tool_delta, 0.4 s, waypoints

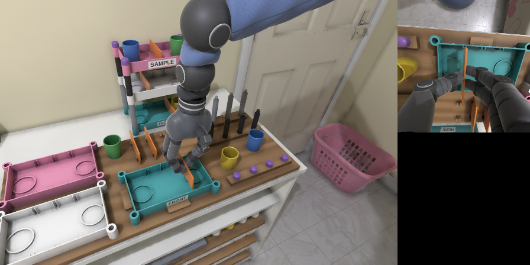R -9 481 427, -6 100 -2, -90 -6 -44, 0, tips 0 -10 175, 15 10 178, -15 10 178. Base. Camera 577, 4 66 75, 100 -6 0

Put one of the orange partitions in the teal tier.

R500500507500500500501t500524487i500478490m500478490 B500500500
